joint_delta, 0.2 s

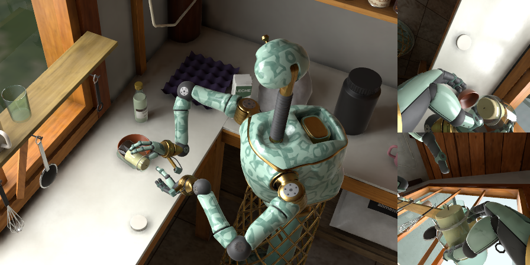R joints 98 47 35 114 -59 95 -42, 485 -173 224, 98 14 -12, 11 8 99, 64, tips 13 1 105, 18 77 106, 4 78 106. L joints 72 27 112 114 59 58 24, 430 -76 218, 49 -87 3, -1 3 100, 60, tips 13 -3 104, 18 -75 105, 3 -76 105. Torso joints 769. Camera 678 933 1609, -24 -62 -75, -95 32 3

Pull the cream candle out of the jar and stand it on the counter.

R510499484498483502471485t502541493i499477499m500489499 L478489496485466463498501t500500500i500499499m500500500
